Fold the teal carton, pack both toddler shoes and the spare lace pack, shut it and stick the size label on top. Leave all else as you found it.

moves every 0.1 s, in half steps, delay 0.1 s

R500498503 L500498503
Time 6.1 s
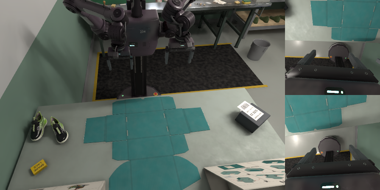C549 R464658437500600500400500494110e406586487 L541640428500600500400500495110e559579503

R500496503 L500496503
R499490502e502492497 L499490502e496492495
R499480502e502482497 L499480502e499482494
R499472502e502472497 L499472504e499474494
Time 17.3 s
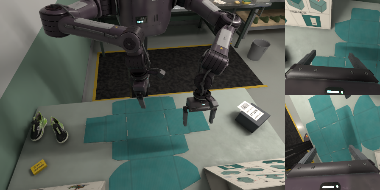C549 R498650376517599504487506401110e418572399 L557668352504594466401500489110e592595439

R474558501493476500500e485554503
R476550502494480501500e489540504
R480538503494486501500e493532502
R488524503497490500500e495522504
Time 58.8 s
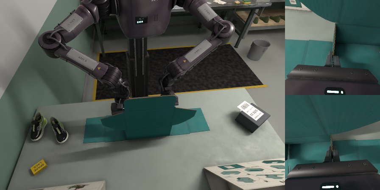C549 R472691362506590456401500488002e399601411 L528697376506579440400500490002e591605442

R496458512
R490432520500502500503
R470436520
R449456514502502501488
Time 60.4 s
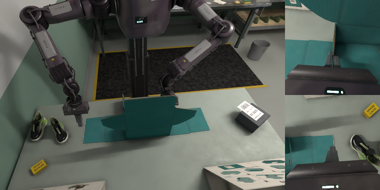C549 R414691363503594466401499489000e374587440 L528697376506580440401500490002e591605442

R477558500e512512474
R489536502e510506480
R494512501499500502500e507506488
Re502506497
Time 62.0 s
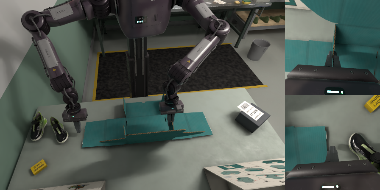C549 R409703362501594466401497489000e376590436 L530690363504593465401500489003e582601435

hold
hold
hold
L501500506
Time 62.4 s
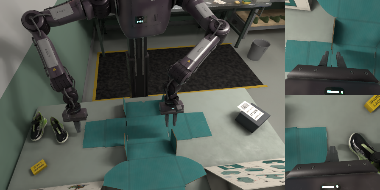C549 R409703362501594466401497489000e376590436 L530689363504593464401500489026e581601435

L499502524503500500500
L495506546507500500506
L490510566512502501500
L489512574512506501512e511504506
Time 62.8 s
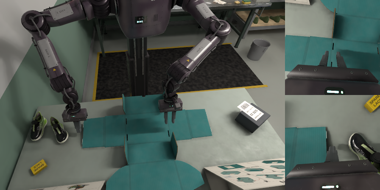C549 R409703362501594466401497489000e376590436 L529691370504595468401500489026e583602436

L486510557509516502500
L484506531507526500509
L485504513506532499500
L484504505504534501506
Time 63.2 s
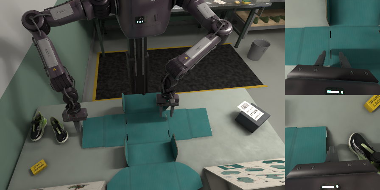C549 R409703362501594466401497489000e376590436 L525693380499596474400500504044e585602437

L485504503502534501500
R504496505500500500510 L486502505502536501506
R510490513500500500506 L485502506504536501500
R520482520502498501510 L485502506504534501506
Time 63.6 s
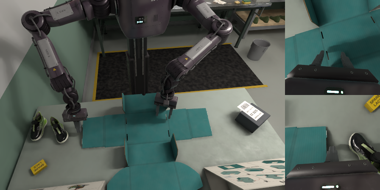C549 R410703363501594466401497489000e376590436 L522694380492597477405499531056e585602437

R536468532504496501500 L485504506503534500500
R550454546507496500517 L485504506503534500505e483490489
R557448554507494500500 L485502506504534501500e483488489
R560448556507494500510 L486502505503534502507e483492489
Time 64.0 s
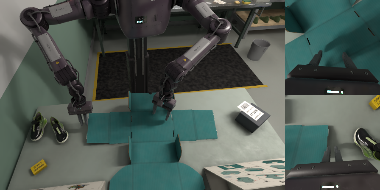C549 R418695371502595469401497486017e375588439 L518695381487598483417498555067e583600435

R562452557509496502500 L485504506502534501500
R566460558509494502504 L488504506503534500509
R569472558507496500500 L486504505503536500500
R571486559506498499500 L488506503501534498508
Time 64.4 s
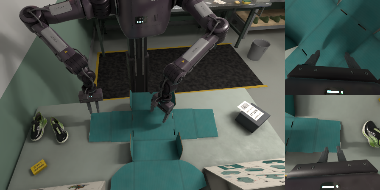C549 R432686383502597475402497481027e374587439 L515696382482598490435496576083e580598433

R572494560506498499500 L488510499500534497500
R574500561504498501504 L491514496500534497508
R575502563504498501500e539524442 L492518494498534499500
R575504563504500501500 L492518494497534498505
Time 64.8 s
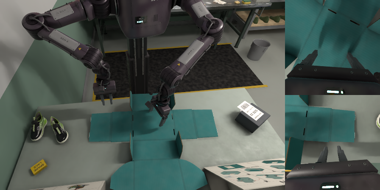C549 R448685396502598479402498480031e378591432 L512699381482598495457497590099e574598431

R573502559504500501500 L492518494496534495500
R569502555504498501503 L492518494498534496500
R551500542 L494522495497528498500
R531500529502500501500 L494528498498520499500
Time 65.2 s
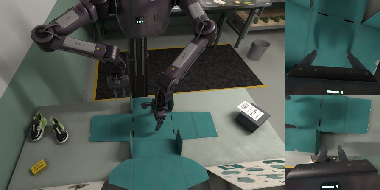C549 R464686409502598481402498479034e390598418 L510704378484599498482499598104e566598429

R515500517 L499528502498510499500
L500526503
L502520504
L500514503
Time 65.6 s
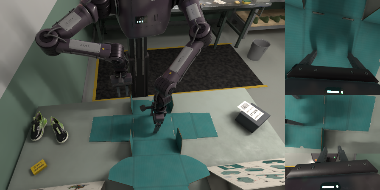C549 R466686411501598482402498479034e395600414 L509709378484599498489500599104e561601429

L500516503
hold
hold
hold
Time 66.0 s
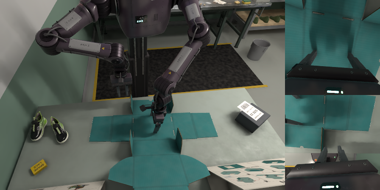C549 R466686411501598482402498479034e395600414 L509709378485599498489500599104e560602429

R501498498
R502498497
hold
hold
hold
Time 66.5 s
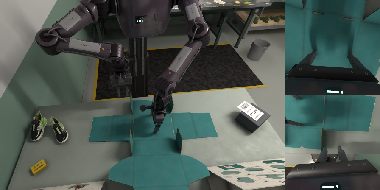C549 R466686411501598482402498479034e395600414 L509709378485599498489500599104e560602429

L500508503
L500500503
L500494503
L503492502
L518492496499504502500
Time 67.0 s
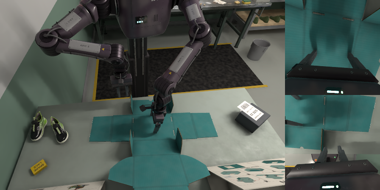C549 R466686410501598482402498479034e395600414 L509709378484599498489500599104e561601429

L534494488500508500500e498490496
L541496486500508500500e498490496
L537498485500508500500
L524504491
